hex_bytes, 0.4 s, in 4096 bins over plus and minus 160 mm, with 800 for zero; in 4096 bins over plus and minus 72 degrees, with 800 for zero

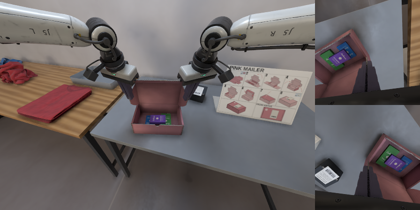R 132 280 389, -5 95 31, -94 6 -33, 2. L -127 281 398, 6 95 31, -92 -7 39, 2. Base. Head 0 40. Camera 1237, 0 64 77, 100 0 0

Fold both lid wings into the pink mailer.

8A290B8718717019C8FFF8CB6DD863786704616FFF800800800800800
